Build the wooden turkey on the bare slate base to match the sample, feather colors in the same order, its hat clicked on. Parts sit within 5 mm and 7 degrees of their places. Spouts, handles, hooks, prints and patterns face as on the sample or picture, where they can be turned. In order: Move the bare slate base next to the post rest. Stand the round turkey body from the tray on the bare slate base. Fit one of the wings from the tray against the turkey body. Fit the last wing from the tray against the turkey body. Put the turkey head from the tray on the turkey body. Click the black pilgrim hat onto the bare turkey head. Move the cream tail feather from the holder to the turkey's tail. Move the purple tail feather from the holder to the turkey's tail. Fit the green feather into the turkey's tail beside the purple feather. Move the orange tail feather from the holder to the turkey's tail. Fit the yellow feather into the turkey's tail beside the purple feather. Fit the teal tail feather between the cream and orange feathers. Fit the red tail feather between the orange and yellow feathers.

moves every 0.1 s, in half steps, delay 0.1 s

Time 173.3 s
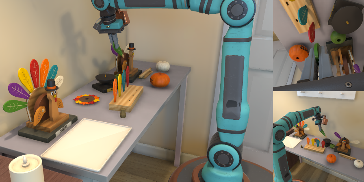C522 R474582588521593531407509537004

R453572614553488495500
R463584615547488497500
R471592612541488496500
R482586597530492497500
R490574577522494498500
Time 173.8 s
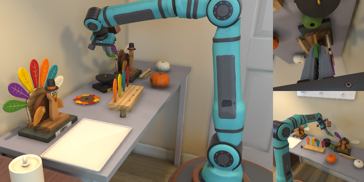C522 R465598610521578559405502531004

R499548552
R505528533
hold
hold
R502500502
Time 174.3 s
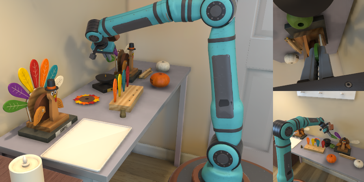C522 R465604617520574564405500530004

hold
hold
R504498502
R505498507502500500500
R505500511
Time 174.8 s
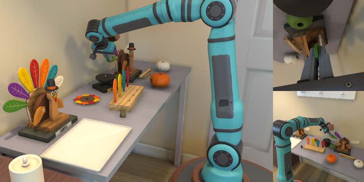C522 R465605617520574564405500530004

R505502511
R505502511
R507502513
R508504517
R508508521
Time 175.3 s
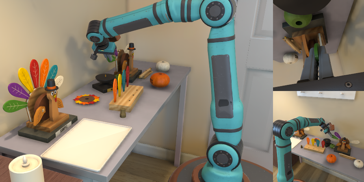C522 R466605620520574564405500530004

R509510527
R509510527
R508508521
hold
hold
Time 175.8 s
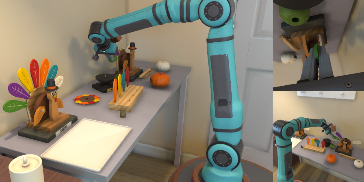C522 R467607625520573565405500530004

hold
hold
R500494504495502493500
R497492508493504489500
R497490510498508502500
R497494508507510515500
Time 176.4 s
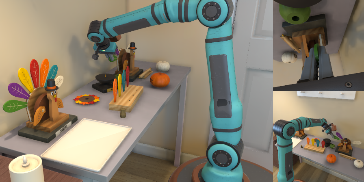C522 R467607625524574562405504531004

R502494504505504509500
R504496502499498494500
R502496502500498496500
R502498504505502507500
R504498502504500504500
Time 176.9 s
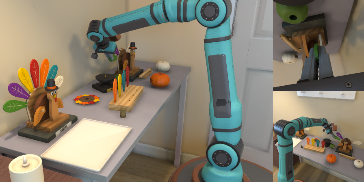C522 R467607627523574563406500534004

R506498503497496492500
R504498502498500496500
R500500504503504508500
R502498502502502504500
R504498502497496492500
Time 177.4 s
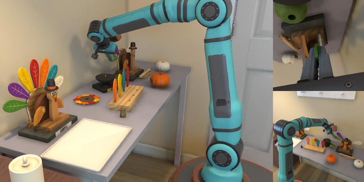C522 R467607628521574563406498534004

R504500502498498496500
R502500504503504508500
R504500502502502504500
R504498502497496492500
R504500504497496488500
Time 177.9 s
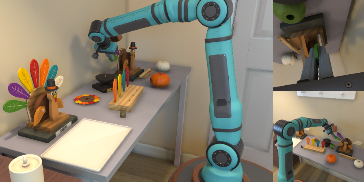C522 R468607628522574563406498534004

R502500504500500498500
R502500502501502506500
hold
hold
hold
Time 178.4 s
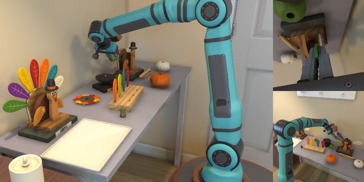C522 R468607629522574563406500533004

R500496502497500494500
R498494504495502489500
R497494506500506502500
R497494506507508515500
R502496504503502508500
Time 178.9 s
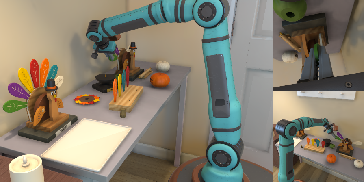C522 R467607630525574562406503535004

R504496500499498492500
R502498502500500496500
R500498502505504507500
R502498502504500504500
R504496500497496492500
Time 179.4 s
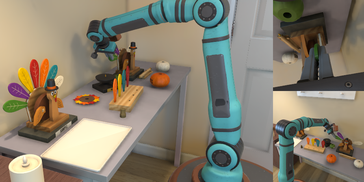C522 R467607630523574563407498536004

R504498500498498496500
R502498502503504508500
R504498500502502504500
R504498500497496492500
R502498502498498496500
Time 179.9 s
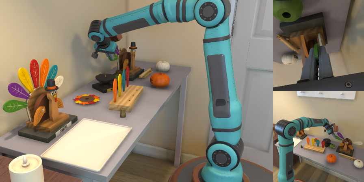C522 R468607631523574563407499536004

R500498502505504509500
R502498502504502504500
R504498500497496492500
R504498500495496489500
R502500502500500498500
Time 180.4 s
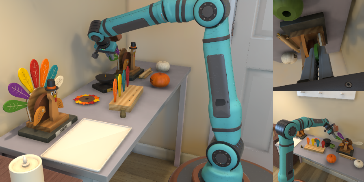C522 R468607631525574562406503535004

R502498500
hold
hold
hold
R500496500497500494500
R498496502497500492500
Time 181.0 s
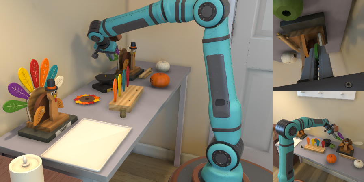C522 R468607632524574563407501536004

R498496504500504502500
R498496504507508515500
R502496502503502508500
R504496500499498494500
R502496500500498496500
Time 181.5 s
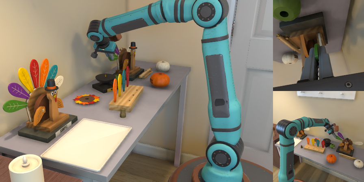C522 R467607632524574562407498538004

R500498502505504507500
R502496500502502504500
R504496500497496492500
R502498500498498496500
R500498500505502507500
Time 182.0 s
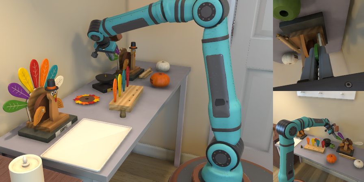C522 R468607633525575562407500537004

R502498500504502504500
R504496498497496492500
R502498500498498496500
R500498500503504508500
R502498500502502504500
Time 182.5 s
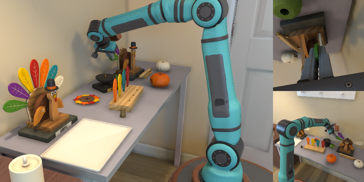C522 R468607633526574562407502536004

R504498500497496492500
R502498500495496489500
R500498500500500498500
R500498500501502506500
hold
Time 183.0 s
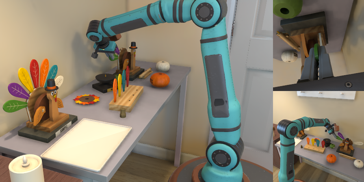C522 R468607633527574562407503537004

hold
R502498498
hold
hold
R500496500497498494500
R500496502495500489500
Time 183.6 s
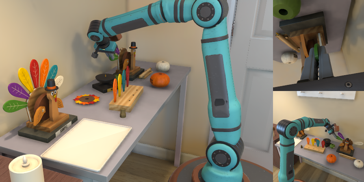C522 R468607633525574562407500537004

R498496502500504502500
R500498502507506515500
R502496500503502508500
R504496500499496494500
R502498500498498496500
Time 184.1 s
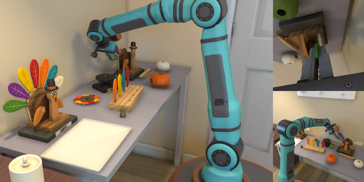C522 R467607634525574562408498539004

R500498502505504507500
R502498500504502504500
R504496498497496492500
R502498500498498496500
R500498500503504508500
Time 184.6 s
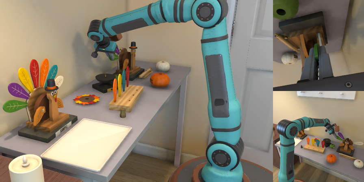C522 R468607634525574562408500538004

R502498500504502504500
R504498498497496492500
R502498500498498496500
R500498500503504508500
R502498500502502504500
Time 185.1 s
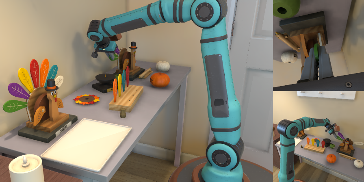C522 R468607634527574562407502538004

R504498500497496492500
R502498500495496489500
R500498500500500498500
hold
R502498498503502506500
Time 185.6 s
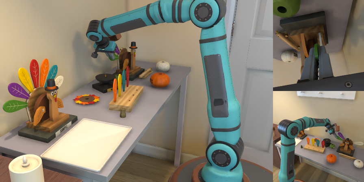C522 R468607635527574561407503538004

hold
hold
hold
R500496500497498494500
R500496502495498489500
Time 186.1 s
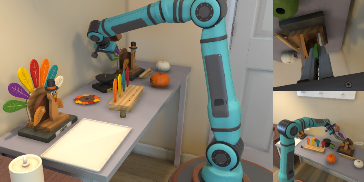C522 R468608635526574562408500538004

R498496502500502502500
R498496502507506515500
R502496500503502508500
R504496500497496494500
R502498500498498496500
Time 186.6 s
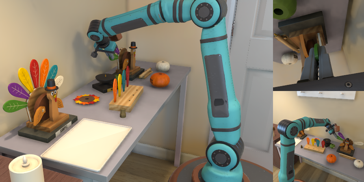C522 R467607635526575562408499539004

R500498500505504507500
R502498500504502504500
R504496498497496492500
R502498500498498496500
R500498500503504508500
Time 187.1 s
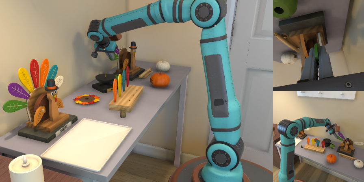C522 R468607635526574561408501538004

R502498500504502504500
R504496498497496492500
R502498500495496489500
R500498500500500498500
hold
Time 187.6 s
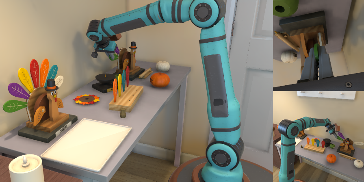C522 R468608636528574561408503538004

hold
hold
hold
R502496498500500502512
hold
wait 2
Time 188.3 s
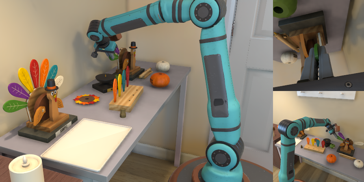C522 R468608636526574562408500539004

hold
hold
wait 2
R499492494
R497484488
R492470475
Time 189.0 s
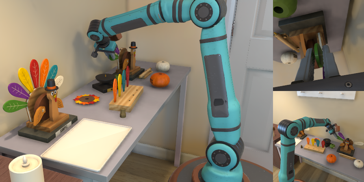C522 R467607636526574562408500539016

R488456463
R483440450500498498500
R480432440499494492506
R481434424494476477500
R485444404490456461500
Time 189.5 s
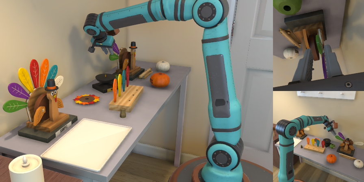C522 R464597626526574562407504536022

R495456385485440448500
R503468372484434442500
R507480366482432440500
R509490364482432438500
R513496365480432438500
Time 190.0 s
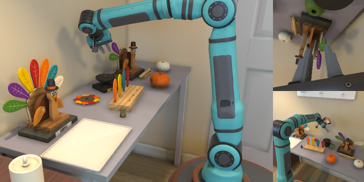C522 R463591605526571566407537497022

R515502367480434438500
R517504369480434438500
R516508373480434438500
R518510379480434436500
R519512383478434436500
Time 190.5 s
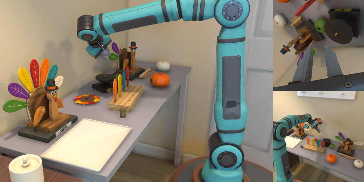C522 R466591579525568569442568454022

R519514389478436436500
R518516393478436436500
R518516401480436436500
R517520405480436436500
R519520413480436436500
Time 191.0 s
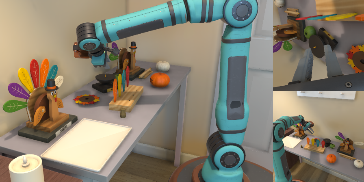C522 R469594557524566571501573431022

R518522419480436434500
R519522428480436434500
R518522435480436434500
R519524446480438434500
R518526456480438434500
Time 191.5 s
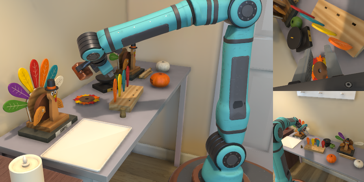C522 R472599542522565573560550437022

R517528470480438434500
R518530484482438436500
R516530502485446444500
R515528515488458455500
R512524521493474471500
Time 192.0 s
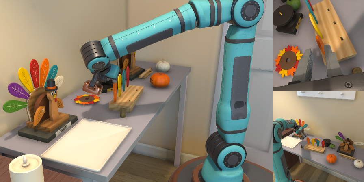C522 R475606538520564574595507469022

R508518519
R505510513
hold
hold
hold
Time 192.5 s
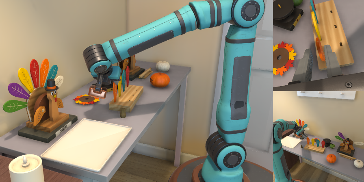C522 R476608540520564574597500474022

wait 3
R504498502
hold
hold
R505502509
R508510517
R512518525500498500500
R513522529
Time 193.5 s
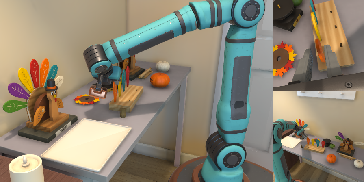C522 R477609541520564574597500474022

R512518525
R508514519
hold
R503502506
hold
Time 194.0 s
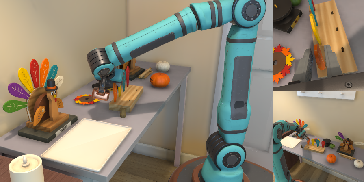C522 R478613546519564574597500475022

R502498502500500500478
hold
hold
hold
hold
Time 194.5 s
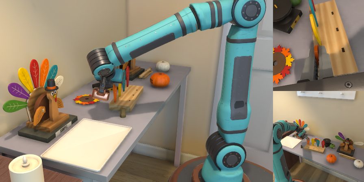C522 R478613546519564574597500475004

hold
R502492500
R502486500
R502472500
R504458500
R508442503497498494500
R515428510492492483500
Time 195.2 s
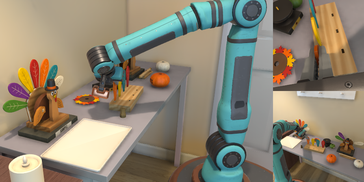C522 R478609546519564574597500475004

R525414533483484466500
R530404559474478453500
R534406588469476449500
R532410608468478453500
R529420619471482463500
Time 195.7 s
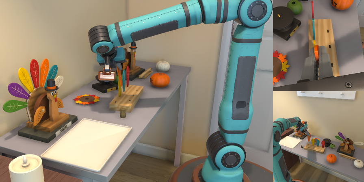C522 R482594553526568568596477486004

R526426627474488473500
R521434631477492484500
R519440634481498492500
R517446636486502501500
R517448638489506505500
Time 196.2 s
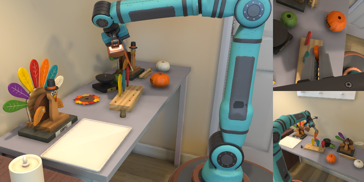C522 R487580578534575557591458501004

R514452640493512511500
R512456642494516516500
R510460644496520522500
R510462646498522524500
R508464645499526528500
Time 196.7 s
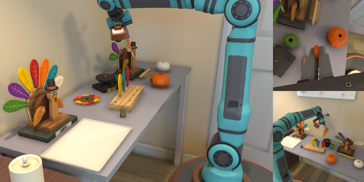C522 R489571605532581549593465497004

R508466645501528528500
R506470647503530530500
R506474647503532530500
R506478647503532530500
R504482647503530528500
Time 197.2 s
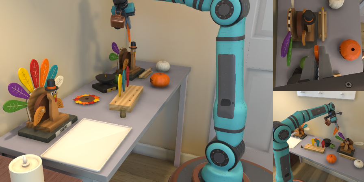C522 R490565634525587543596483479004

R503486649504528524500
R503492649502522520500
R502500649503516512500
R502512647
R498532639502504502500
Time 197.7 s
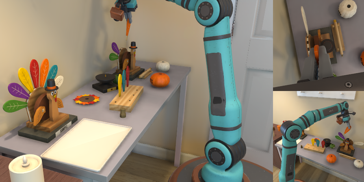C522 R491563664518590540592498462004

R496552622
R494566586
R491568547
R494554516
R496532500
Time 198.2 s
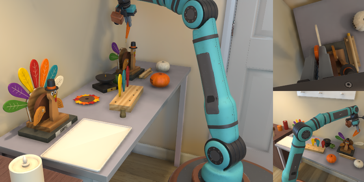C522 R490573686518590540592499460004

R499516494
hold
hold
hold
R500496498
